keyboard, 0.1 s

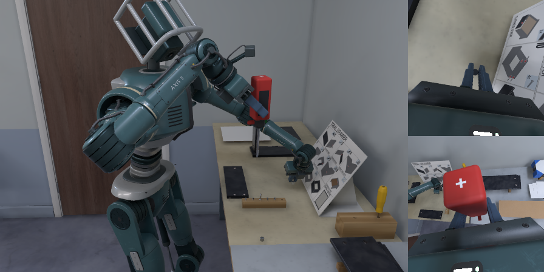R 138 275 889, 69 70 18, 25 0 -97, 42. L 392 772 1439, -7 84 54, 99 1 11, 12. Base. Camera 829, 0 36 93, 100 1 0

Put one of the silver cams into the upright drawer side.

R> x10 L> d1 r1 x12
